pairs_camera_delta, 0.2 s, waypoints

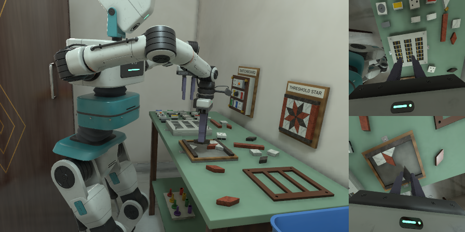R 113 89 968, -6 97 24, -28 21 -94, 26. L 71 -99 1267, -6 97 25, 97 0 24, 33. Base. Camera 392, 6 -97 -25

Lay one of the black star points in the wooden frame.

R: position x=-7 y=+4 z=+38 rotation rx=-0.2 ry=+10.7 rz=+2.4 grip=-26 | L: position x=+0 y=+0 z=+0 | base forward=+0 left=+0 turn_left=+0.0
